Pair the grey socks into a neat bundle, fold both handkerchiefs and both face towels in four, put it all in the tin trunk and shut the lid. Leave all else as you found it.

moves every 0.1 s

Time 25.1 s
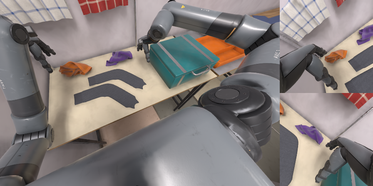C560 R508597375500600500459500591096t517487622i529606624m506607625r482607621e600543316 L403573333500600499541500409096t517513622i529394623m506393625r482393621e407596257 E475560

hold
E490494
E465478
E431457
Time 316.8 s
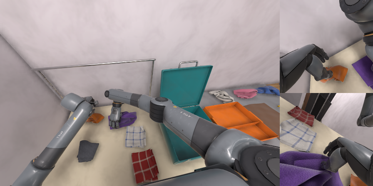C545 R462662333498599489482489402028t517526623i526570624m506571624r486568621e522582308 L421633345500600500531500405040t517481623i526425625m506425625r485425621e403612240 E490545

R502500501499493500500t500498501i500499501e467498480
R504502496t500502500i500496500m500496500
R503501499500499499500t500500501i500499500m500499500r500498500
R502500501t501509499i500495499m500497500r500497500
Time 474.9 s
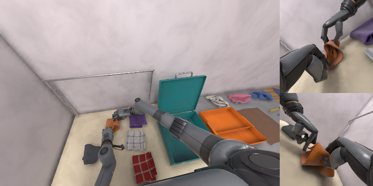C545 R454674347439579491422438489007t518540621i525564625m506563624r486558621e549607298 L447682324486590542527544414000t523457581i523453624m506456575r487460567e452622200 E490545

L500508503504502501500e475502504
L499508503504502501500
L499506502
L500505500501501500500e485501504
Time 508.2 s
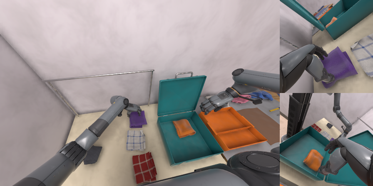C545 R613625335498600500402498482060t517509624i527585625m506585624r484586621e622536268 L490672356500600500402500480069t517494624i528407625m506411625r484411621e433610273 E490545

L503502503
L500500499500500499500
L499499499
hold
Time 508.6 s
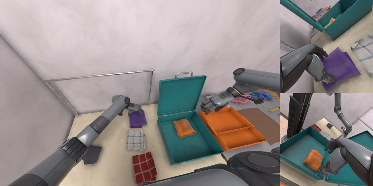C545 R614624334498600499402498482060t517509624i527585625m506585624r484586621e622536268 L491672357501600501402501482068t517495624i527411625m506411625r484411621e433609275 E490545

hold
hold
L500507500e499497503
L500514500e498495505
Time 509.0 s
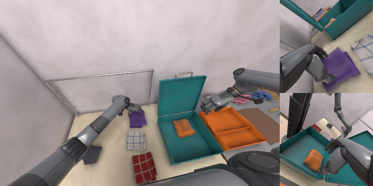C545 R614624334498600499402498482060t517509624i527585625m506585624r484586621e622536268 L491673357501600500402501482068t517495624i527411625m506411625r484411621e433608276 E490545

L500517500e501497505
L500516500
L500512500
L500508500
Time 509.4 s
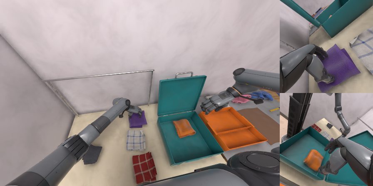C545 R614624334498600499402498482060t517509624i527585625m506585624r484586621e622536267 L491680357501600500402501482068t517495624i527411625m506411625r484411621e434607277 E490545

L500507499
L500506499
L500504500
hold
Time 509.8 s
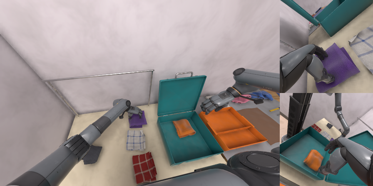C545 R614624334498600499402498482060t517509624i527585625m506585624r484586621e622536268 L491682357501600500402501482068t517495624i527411625m506411625r484411621e435607277 E490545

L500500500
Lt500499500i500502500m500502500r500502500
Lt500497500m500501500r501505500
Lt501490500i500505500m500503500
Lt501483499i499509500m500505499r500504500
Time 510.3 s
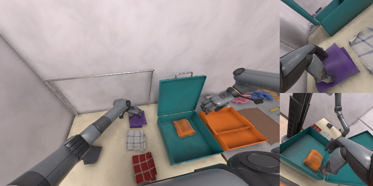C545 R614624334498600499402498482060t517509624i527585625m506585624r484586621e622536268 L491682357501600501402501482063t517492624i527413625m506412625r484415621e435607277 E490545

Lt501484499i499509500m500506500r500504500
Li499508500m500507500r501506500
Li500506499m500507500r501507500
Lt500501500i500502500m500503500r500504500
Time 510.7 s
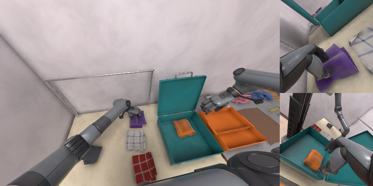C545 R614624334498600499402498482060t517509624i527585625m506585624r484586621e622536268 L491682357501600501402501482040t518477623i526422625m506419625r484420621e435607277 E490545

Lt499508501i500497500m500499500r500498500
Lt499512500i501494500m500496500r499494500
Lt499510500i501494500m500496500
Lt500506500i500495500
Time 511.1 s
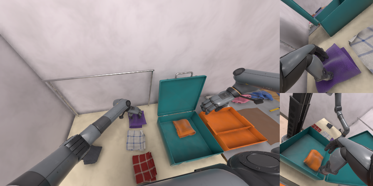C545 R614624334498600499402498482060t517509624i527585625m506585624r484586621e622536268 L491682357501600500402501482052t517487623i527419625m506418624r484418621e435607277 E490545

Li500498500
hold
Lt500498500i500502500m500502500r500502500
Lt500494500m500501500r501506500
Lt500491500i500504500m500502500
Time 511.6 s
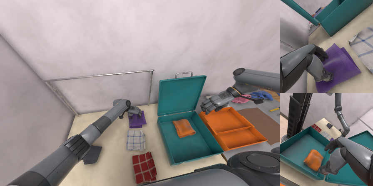C545 R614624334498600499402498482060t517509624i527585625m506585624r484586621e622536268 L491682357501600501402501482053t517487624i527418625m506418624r484419621e435607277 E490545

Lt500491499i500505500m500502500
Lt501492499i500505500m500503500r500503500
Li500505500m500504500r500503500
Lt500496500m500504500r500504500
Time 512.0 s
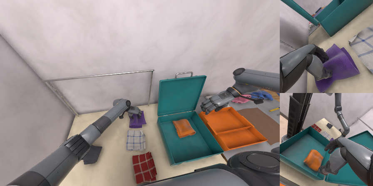C545 R614624334498600499402498482060t517509624i527585625m506585624r484586621e622536268 L491682357501600501402501482040t517478623i526423625m506421624r485424621e435607277 E490545

Lt500498500r500504500
Lt500498500i500502500m500503500r500504500
Li500502500r500503500
Lt500498500i500503500m500503500r500502500
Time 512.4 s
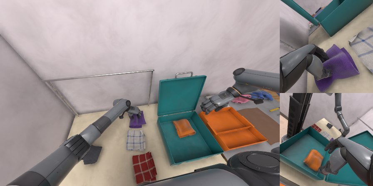C545 R614624334498600499402498482060t517509624i527585625m506585624r484586621e622536268 L491682357501600501402501482035t517476623i526426625m506425624r485429621e435607277 E490545

Lt500492499i500506499m500504499r500502500
Lt501485497i499509498m500506499
Lr500502500
Lt501490497i499507499m500505499r500503500
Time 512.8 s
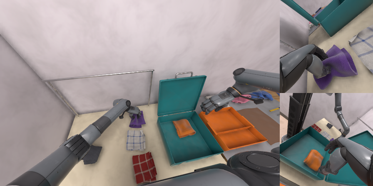C545 R614624334498600499402498482060t517509624i527585625m506585624r484586621e622536268 L491682357501600500402501482018t518465621i525433623m506430624r485431621e435607277 E490545

Lt501491497i499506499m500505499r500504500
Li500506499
Lt501492498i500506499m500504500r500503500
Lm500504500
Lt501491498i499507499r500502500
Lt501490497m500505499r500503500
Li499508498
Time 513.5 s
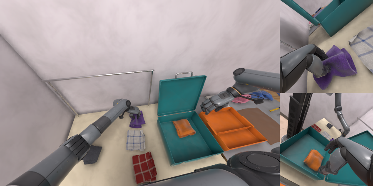C545 R614624334498600499402498482060t517509624i527585625m506585624r484586621e622536268 L491682357501600501402501482012t518463621i525436624m506434624r486437621e435607277 E490545

Lt501489497m500505499r500503500
Li499508498
Lm500505499r500503500
Lt501488496i499509497
Lm500505498r500503500
Lm500505498
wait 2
L500496500
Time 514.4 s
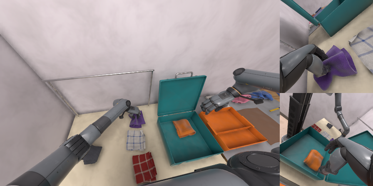C545 R614624334498600499402498482060t517509624i527585625m506585624r484586621e622536268 L491682357501600500402501482011t518463622i525437624m506436624r486440622e435607277 E490545

L500492500
L499491500
L499491500
L500490500
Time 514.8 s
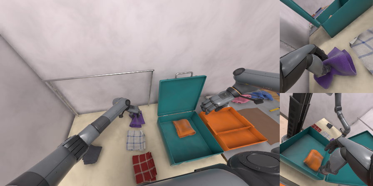C545 R614624334498600499402498482060t517509624i527585625m506585624r484586621e622536268 L491679357501600500402501482010t518463622i525437624m506436624r486440622e433608277 E490545

L501490500
L500491499
L500490499
L500487500
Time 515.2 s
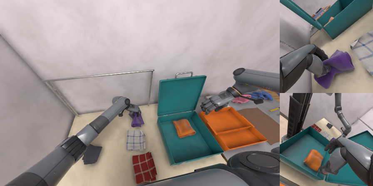C545 R614624334498600499402498482060t517509624i527585625m506585624r484586621e622536267 L491675357501600501402501482010t518463622i525437624m506436624r486440622e432608276 E490545

L501484500
L501482499
L501482498
L501482499
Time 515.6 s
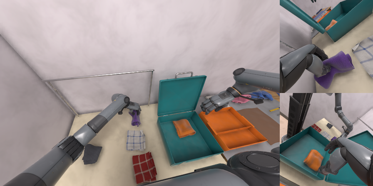C545 R614624334498600499402498482060t517509624i527585625m506585624r484586621e622536267 L492667356501600501402501482010t518463622i525437624m506436624r486440622e429607276 E490545

L502483499
L502482499
L502483499
L501483499
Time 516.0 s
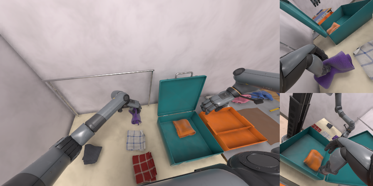C545 R614624334498600499402498482060t517509624i527585625m506585624r484586621e622536267 L493660356501600501402501482010t518463622i525437624m506436624r486440622e427607276 E490545

L501484499
L501489499
hold
hold
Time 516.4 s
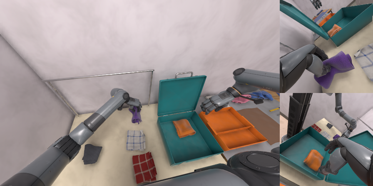C545 R614624334498600499402498482060t517509624i527585625m506585624r484586621e622536267 L493655356501600500402501482010t518463622i525437624m506436624r486440622e426606276 E490545

hold
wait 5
L503492492500500499500
L507484484500500498500
L508481480500500498500
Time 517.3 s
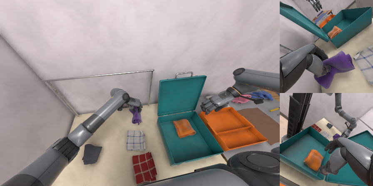C545 R614624334498600499402498482060t517509624i527585625m506585624r484586621e622536267 L494653353502600500402502482010t518463622i525437624m506436624r486440622e425607274 E490545

L509481480501500498500
L509481481501500497500
L509481481500500497500
L508481481500500497500
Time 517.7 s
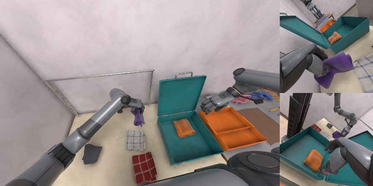C545 R614624334498600499402498482060t517509624i527585625m506585624r484586621e622536268 L499644344506600502402506482010t518463622i525437624m506436624r486440622e422610270 E490545

L510482480500501497500
L515487479500501497500
L520491477500500497500
L523493476500500497500
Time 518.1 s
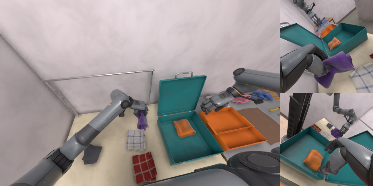C545 R614624334498600499402498482060t517509624i527585625m506585624r484586621e622536268 L505638335510599502402511482010t518463622i525437624m506436624r486440622e422612266 E490545

L523493476500500497500
L523494476501500497500
L522494476501500496500
L522493476500500496500
